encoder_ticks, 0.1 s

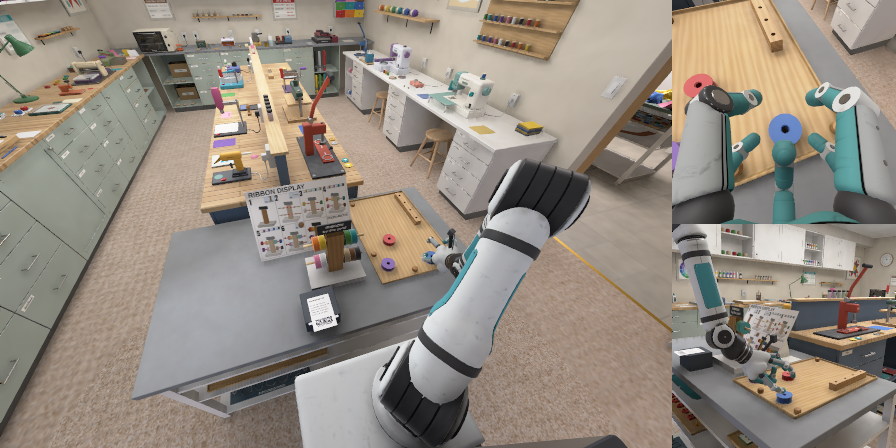R joints 55 38 124 133 37 -19, 477 -394 77, 72 -25 -64, -69 -38 -62, 61, tips 0 -53 147, 50 -17 147, 24 33 147, 13 -17 94, -39 -12 147. Torso joints 675. Base. Camera 19 162 844, 67 -20 -71, -28 -96 0
2669,2486,3465,3556,2470,1831,61,0,-53,147,50,-17,147,24,33,147,13,-17,94,-39,-12,147,675,0,0,2048

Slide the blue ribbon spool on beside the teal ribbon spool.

2667,2486,3464,3561,2467,1828,61,0,-53,147,51,-17,147,24,33,147,13,-17,93,-39,-12,147,675,0,0,2048
